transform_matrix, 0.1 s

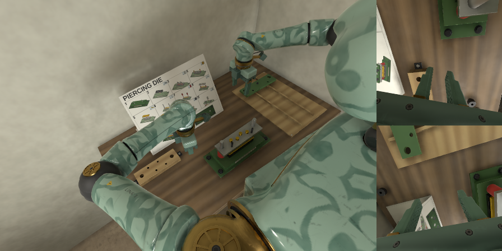R 539 -227 154, 0 0 -100, -100 -2 0, 68. L 424 115 115, 0 0 -100, -97 26 0, 24. Base. Camera 43 256 779, 57 -23 -79, -51 -85 -12
right matrix: 0.022 -1.000 0.004 0.539 -1.000 -0.022 0.000 -0.227 0.000 -0.004 -1.000 0.154; gripper: 0.068
left matrix: -0.259 -0.966 -0.003 0.424 -0.966 0.259 0.001 0.115 0.000 0.003 -1.000 0.115; gripper: 0.024
base: 0.000 0.000 0.000

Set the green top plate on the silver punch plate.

right matrix: 0.022 -1.000 0.004 0.540 -1.000 -0.022 0.001 -0.228 -0.001 -0.004 -1.000 0.153
left matrix: -0.259 -0.966 -0.003 0.424 -0.966 0.259 0.001 0.115 0.000 0.004 -1.000 0.115
base: -0.004 -0.025 0.111
